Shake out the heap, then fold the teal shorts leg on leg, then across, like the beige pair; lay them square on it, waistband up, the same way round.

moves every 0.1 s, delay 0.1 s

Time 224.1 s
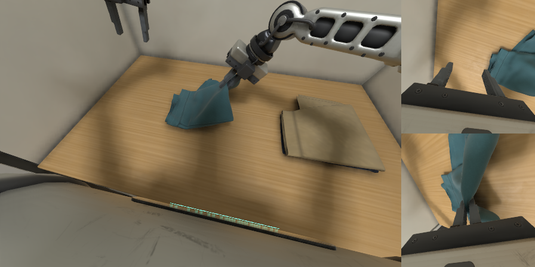C557 R520575344450585513583552480008e597524286 L450547365483599503597517482069e414508309 E512557

R523490492
R524490492
R525490492
R525490492
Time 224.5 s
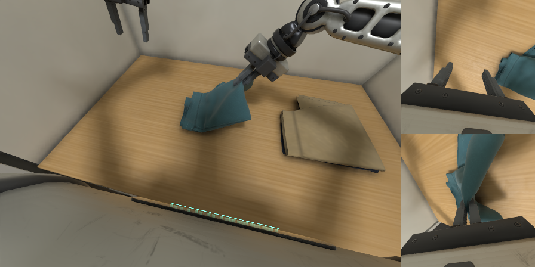C557 R531571341449585512583552480008e604523279 L450547365483599503597517482069e414508309 E512557

R526492492
R526493492
R524494492
R522495493
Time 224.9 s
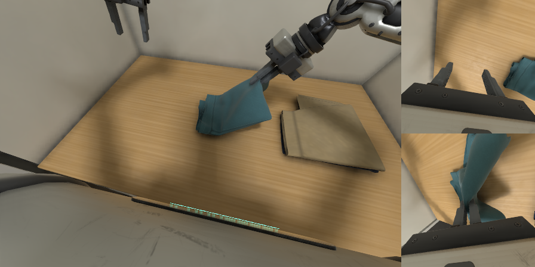C557 R542568337449585512583552480008e611522272 L450547365483599503597517482069e414508309 E512557

R517497494
R512498496
R506499498
hold
